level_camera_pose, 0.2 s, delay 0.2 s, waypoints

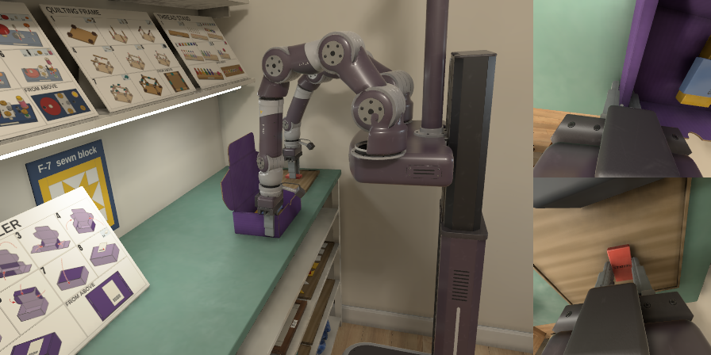R 80 537 1669, 0 100 0, 40 0 91, 34. L -27 538 1129, -7 100 3, 36 0 93, 13. Base. Camera 561, -2 31 95, 100 8 0
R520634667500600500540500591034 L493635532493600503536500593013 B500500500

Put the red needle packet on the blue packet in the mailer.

R520617667500600500540500591024 L493635532493600503536500593000
